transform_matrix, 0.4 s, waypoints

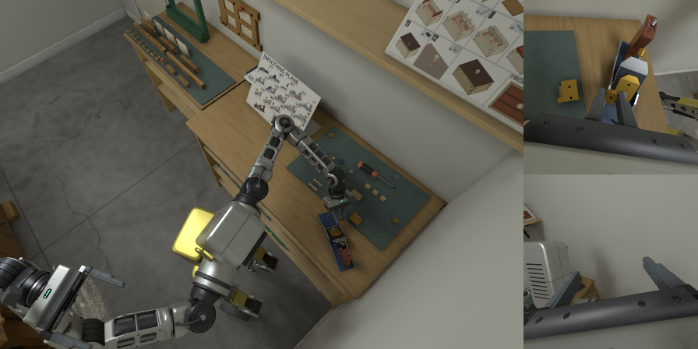R -39 -272 683, 97 6 -24, 8 -99 7, 110. L 387 316 92, 37 -47 -80, -73 -68 6, 21. Base. Camera 314 -164 1321, -23 41 -88, 93 37 -7
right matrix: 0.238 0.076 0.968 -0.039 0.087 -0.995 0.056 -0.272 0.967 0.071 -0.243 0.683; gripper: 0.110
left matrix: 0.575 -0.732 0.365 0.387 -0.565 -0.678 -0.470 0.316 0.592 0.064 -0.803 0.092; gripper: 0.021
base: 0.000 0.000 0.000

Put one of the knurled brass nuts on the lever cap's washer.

right matrix: 0.238 0.076 0.968 -0.039 0.087 -0.995 0.057 -0.273 0.967 0.071 -0.244 0.683
left matrix: 0.431 -0.792 0.431 0.350 -0.560 -0.610 -0.561 0.309 0.708 0.000 -0.707 0.069; gripper: 0.013
base: 0.000 0.000 -0.001
